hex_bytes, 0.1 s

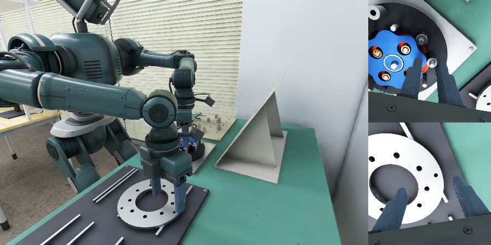R -47 310 351, 0 100 0, 74 0 -68, 65. L -3 295 603, 0 100 -3, -5 -3 -100, 22. Base. Camera 363, -1 35 94, 100 3 0

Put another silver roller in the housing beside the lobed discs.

80080080080080080068B8497057D7800801865CD5800800800
